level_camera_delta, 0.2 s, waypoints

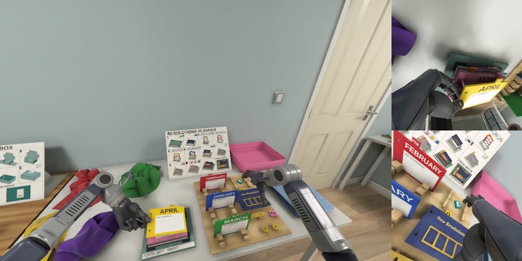R 285 539 468, 0 100 0, -21 0 98, 96, tips 15 -36 106, 21 130 107, 4 130 108, -12 131 105, -30 123 86. L -185 532 319, 92 9 -38, 9 -100 0, 0, tips 15 -40 124, 24 -55 125, 7 -54 125, -10 -43 56, -22 -41 51. Base. Head -12 24. Camera 615, 0 41 91, 100 0 0

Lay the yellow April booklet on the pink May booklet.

R500500501t500500500i500500500m500500500r500500500l499502497 L500505500500500500501t502484494i498509497m499507497r500500500l501501500 B500500500 E500500
